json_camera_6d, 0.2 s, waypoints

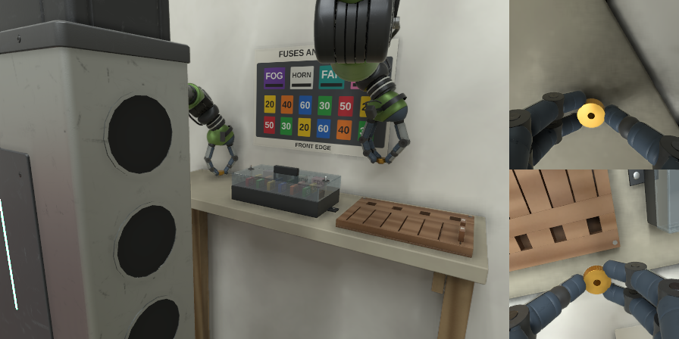R 307 -31 797, 3 96 27, -75 -16 64, 14, tips 0 -15 144, 12 17 146, -12 15 146. L -112 2 1113, -1 98 22, 96 -5 28, 15, tips 0 16 144, 12 -16 146, -12 -17 146. Base. Camera 1118, 1 -98 -22
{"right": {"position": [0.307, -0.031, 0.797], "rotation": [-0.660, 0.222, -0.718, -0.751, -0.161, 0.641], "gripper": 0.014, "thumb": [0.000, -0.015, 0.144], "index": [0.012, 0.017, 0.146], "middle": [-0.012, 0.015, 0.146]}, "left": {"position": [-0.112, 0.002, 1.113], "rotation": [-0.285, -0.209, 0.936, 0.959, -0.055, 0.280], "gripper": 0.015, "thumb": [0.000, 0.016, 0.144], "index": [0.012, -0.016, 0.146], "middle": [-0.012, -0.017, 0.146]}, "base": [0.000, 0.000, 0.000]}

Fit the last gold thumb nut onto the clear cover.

{"right": {"position": [0.307, -0.031, 0.797], "rotation": [-0.660, 0.222, -0.718, -0.751, -0.161, 0.641], "gripper": 0.001, "thumb": [0.000, 0.000, 0.138], "index": [0.012, 0.004, 0.142], "middle": [-0.012, -0.001, 0.140]}, "left": {"position": [-0.111, -0.041, 1.102], "rotation": [-0.285, -0.208, 0.936, 0.958, -0.054, 0.280], "gripper": 0.000, "thumb": [0.000, -0.005, 0.133], "index": [0.012, 0.002, 0.138], "middle": [-0.012, 0.001, 0.139]}, "base": [0.000, 0.000, 0.000]}
